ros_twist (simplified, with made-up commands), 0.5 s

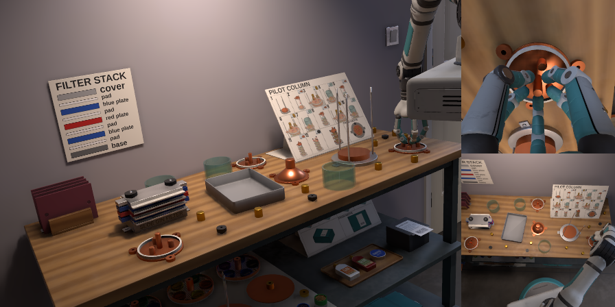R 410 -519 40, 0 0 -100, 0 100 0, 27, tips 0 -22 147, 21 -7 146, 13 17 146, -13 17 146, -21 -7 146. Base. Camera -131 1045 515, 65 -71 -28, -76 -64 -12

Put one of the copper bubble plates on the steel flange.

twist: {linear: {x: 0.000, y: 0.000, z: 0.000}, angular: {x: 0.00, y: 0.00, z: 0.00}}
gripper: {position: 0.011}
thumb: {thumb_x: 0.000, thumb_y: 0.020, thumb_z: 0.000}
index: {index_x: -0.017, index_y: 0.006, index_z: 0.000}
middle: {middle_x: -0.011, middle_y: -0.013, middle_z: 0.000}
ring: {ring_x: 0.010, ring_y: -0.014, ring_z: 0.000}
little: {little_x: 0.017, little_y: 0.006, little_z: 0.000}
cmd_vel: {linear: {x: 0.000, y: 0.000}, angular: {z: 0.000}}
